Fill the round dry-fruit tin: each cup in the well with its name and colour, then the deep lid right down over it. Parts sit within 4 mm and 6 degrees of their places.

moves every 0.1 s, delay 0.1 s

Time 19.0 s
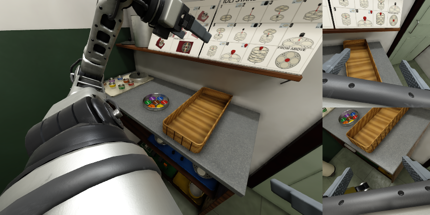C538 R563555267491565576599501511110e599569183 L527509347583543536540499408110e437541341

hold
B500500498
B499500493
B497500486
B495500479
B494500472
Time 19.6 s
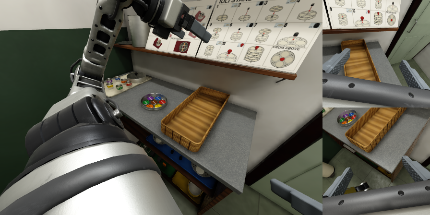C538 R563555267491565576599501511110e599569183 L527509347583543536540499408110e437541341

B492500465
L501500500 B491500459
R500500499 B490501453
B489501447
B487501442
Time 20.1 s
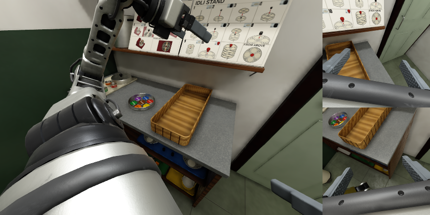C538 R563555266491565576599501511110e599569182 L527509347583543536540499408110e437540341

L501500499 B486501437
B486501432
B485501428
R501500500 B484501425
B483501422
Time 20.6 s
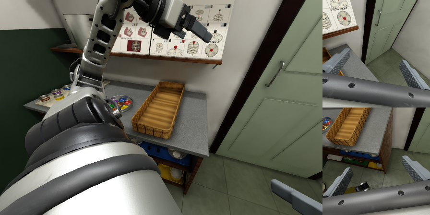C538 R563555266491565576599501511110e599569182 L527509347583543536540499408110e436540341

B483501419
B482501418
B482501416
B482501415
B482502415
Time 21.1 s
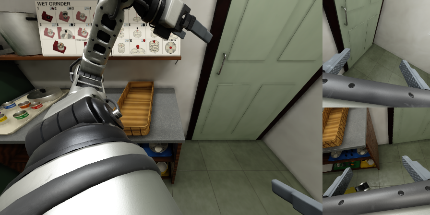C538 R564555266491564576599501511110e599569182 L527509347583543536540499408110e437540341

B482502416
B482501417
B482501419
B483501421
B484501423
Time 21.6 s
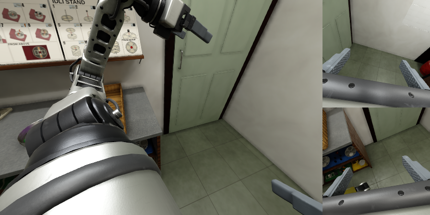C538 R564555266491564576599501511110e599569182 L527509347583543536540499408110e436540341

B485501427
B485501431
B486501435
B487501439
B488501445
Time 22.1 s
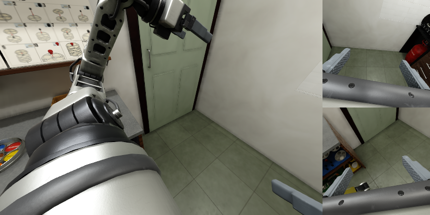C538 R564555266491564576599501511110e599569182 L527509347583543536540499408110e437540341

B489501451
R499500500 L499500500 B491500457
B492500463
B494500469
B495500476
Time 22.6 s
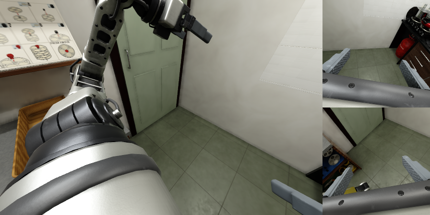C538 R563555266491564576599501511110e599569183 L527509347583543536540499408110e437540341

R500500501 L499500501 B496500483
R500500501 B498500490
B498500496
B493500500
B484500500
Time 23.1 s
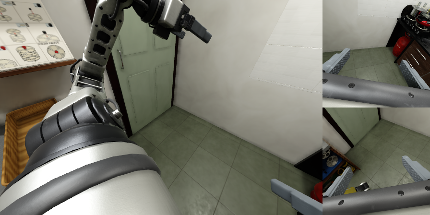C538 R563555267491565576599501511110e599569182 L527509347583544536540499408110e436541340

L498499499 B474500499
B465500499
B456500499
B448500498
B442500498
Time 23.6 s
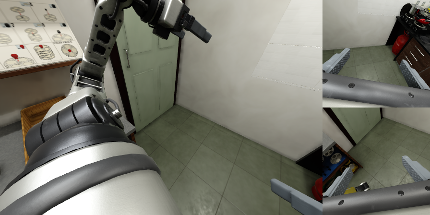C538 R563555267491565576599501511110e599569183 L527509347583543536540499408110e436541340

B438500498
B434500498
B432501497
B431501497
B432500498
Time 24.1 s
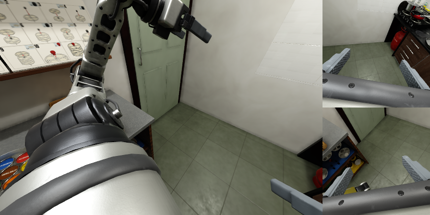C538 R563555267491564576599501511110e599569183 L527509347583543536540499408110e437541341

L500500500 B435500498
B439500498
B444500498
B450500498
B457500499
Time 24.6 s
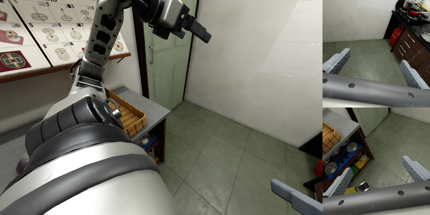C538 R563555267491564576599501511110e602569184 L527509347583543536540499408110e439541342

B466500499
B475500499
B485500499
B494500501
B500500505
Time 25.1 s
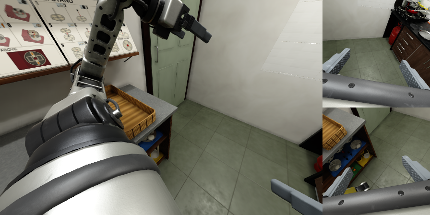C538 R563555267491564576599501511110e599569183 L527509347583543536540499408110e437541341

B501500511
B500500518
B499500526
L499500500 B499500534
R500500501 B500500541
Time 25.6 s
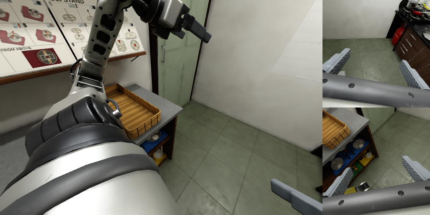C538 R563555267491565576599501511110e599569183 L527509347583543536540499408110e437541341

L499500500 B500500547
B500500552
R499500500 B500500558
B500500564
B500500569
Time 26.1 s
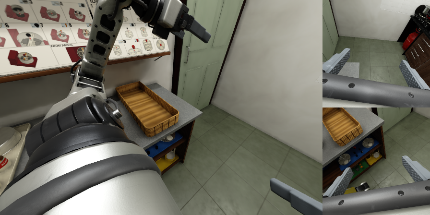C538 R563555267491565576599501511110e599569183 L526509347583543536540499408110e437541341

L499500500 B500500573
B500500576
B500500579
B500500581
B500500583
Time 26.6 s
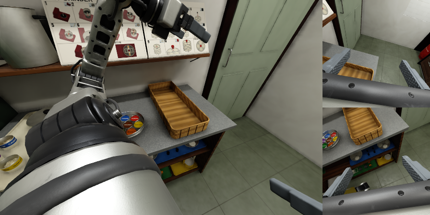C538 R563555267491565576599501511110e599569183 L526509347583543536540499408110e437541341

B500500584
B500500584
B500500583
R500500500 B500500582
B500500580
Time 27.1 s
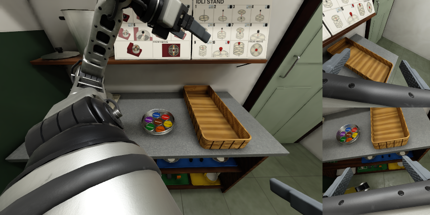C538 R563555267491565576599501511110e599569183 L526509347583543536540499408110e437541341

B500500578
B500500575
B500500571
B500500567
B500500562
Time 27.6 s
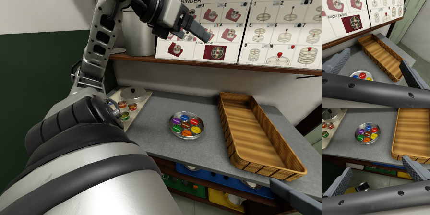C538 R563555267491565576599501511110e598569181 L526509347583543536540499408110e440541342

B500500556
B500500550
L501500500 B500500544
B500500538
B500500531
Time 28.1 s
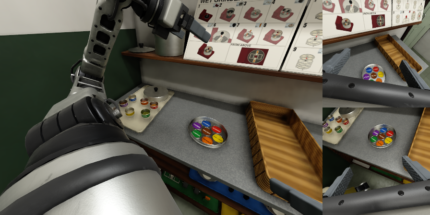C538 R563555267491565576599501511110e599569183 L526509347583543536540499408110e437541341

B500500523
R501500499 L501500500 B500500515
B500500508
L501500500
hold
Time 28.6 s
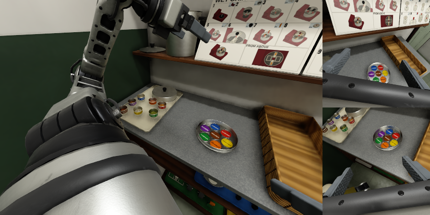C538 R563555267491565576599501511110e599569183 L527509347583543536540499408110e437541341

hold
hold
L496507503499498501462
L491515506498496501500
L484526510497492502500
L479536514496489503500
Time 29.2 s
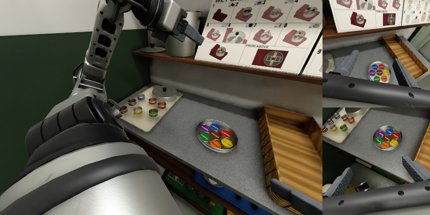C538 R563555267491565576599501511110e599569183 L524514349581545538544498410072e439549341

L475542516495486504500
L474544517494484505500
L474543516494483505500e490530480
L474541515494483506500e477520477
L473540515494483506500e475515475
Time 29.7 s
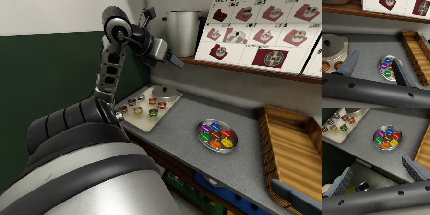C538 R563555267491565576599501511110e599569183 L511536357564555553567494426072e438569332

L474539515494483505500e480515476
L474538515494483505500e480512476
L473537515494484505500e480508476
L472537515494484505500e484509477
L471538516494483505500
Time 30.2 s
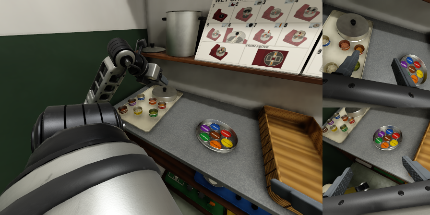C538 R563555267491565576599501511110e599569183 L495559366538567563588494453072e428575318

L470538516494483505500
L468539516494484505500
L466539517494484504500
L465538518495486504500
L467535518496490503500
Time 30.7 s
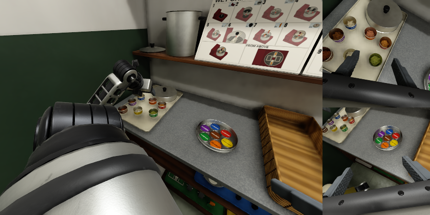C538 R563555267491565576599501511110e599569183 L479578375515576563598498480072e424581307

L469530517498494502500
L476521513499497501500
L484513509
L492507504
hold
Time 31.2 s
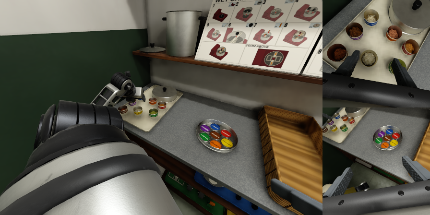C538 R563555267491565576599501511110e599569183 L466590382508578562599500487072e422584299

hold
hold
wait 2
L500507502500499500500
L499517504500497500500
L497529507500495500500
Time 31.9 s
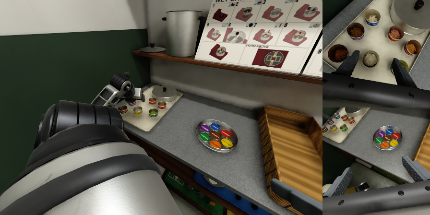C538 R563555267491565576599501511110e599569183 L466592382507578562599500489072e423585298

L495536508501493500500
L496536507501495500500
L498529504
L499520502500499500500
L499513500
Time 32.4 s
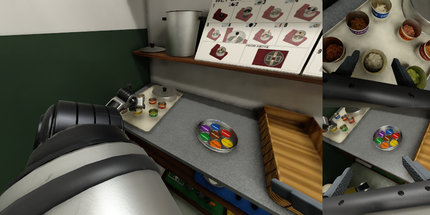C538 R563555267491565576599501511110e599569183 L464609386502578563600500496072e425589293

L500506500
L500502500
hold
L500500500500500500479
hold
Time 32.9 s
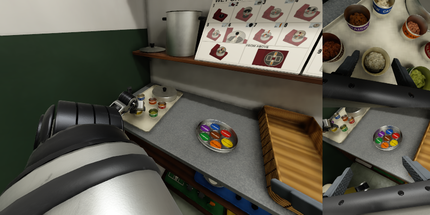C538 R563555267491565576599501511110e599569183 L464612386502578563600500497072e425589293

hold
hold
L500498500
L500491500
L502482500500501500490
L509471496500502500500
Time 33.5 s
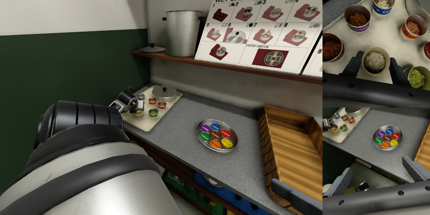C538 R563555267491565576599501511110e599569183 L464609386502578563600500497057e425588294

L519465491500504500500e497490516
L534473485500508500500
L546486480500510500500
L552495477500512500500
L553499476500513500500
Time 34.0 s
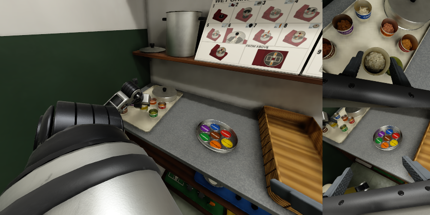C538 R563555267491565576599501511110e599569183 L480597378510578562599500484056e426586303

L553500476500514500500
L553501476499514499500
L553501476499514499500
L554500476500515500500
L554500476500515500500
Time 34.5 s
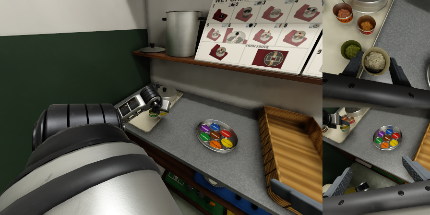C538 R563555267491565576599501511110e599569183 L509597365525578557592500460056e435586314

L553501475500515499500
L553501475500516499500
L553500475499516499500
L554500475499515500500
L554500475500515500500
